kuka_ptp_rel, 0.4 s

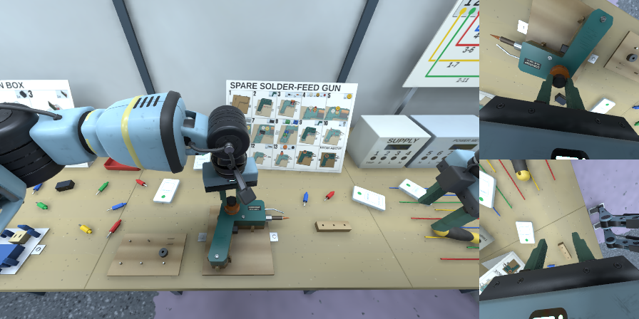R joints 142 83 -106 125 -83 94 146, 383 -395 164, 0 0 -100, -97 25 0, 50. L joints 120 17 -94 102 -89 87 94, 451 20 106, 0 0 -100, -16 99 0, 25. Torso joints 392. Base. Head 0 45. Camera 201 0 498, 71 0 -71, 0 -100 0

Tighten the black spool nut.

L: PTP_REL {A1 0.06, A2 -0.23, A3 -0.06, A4 -0.41, A5 0.33, A6 0.08, A7 -49.67}
L: GRIP(19.3)
